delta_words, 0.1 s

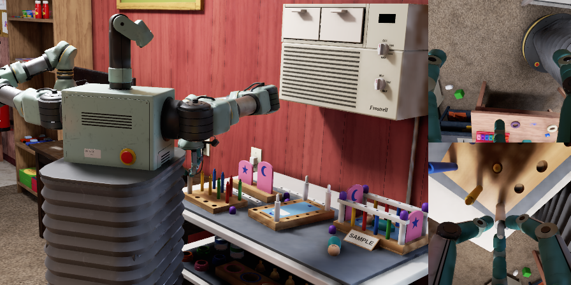R -73 554 1912, 0 100 0, -66 0 -75, 19, tips 0 -18 146, 15 9 147, -15 9 146. L -531 381 1969, 0 100 0, 97 0 -26, 142, tips 0 82 147, 71 -41 147, -71 -41 147. Base. Camera 669, 1 23 97, 100 -2 0

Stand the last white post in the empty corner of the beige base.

R right 0 close 9t500504500i495497499m504498500 L right 0 tipaway 0 B500500500
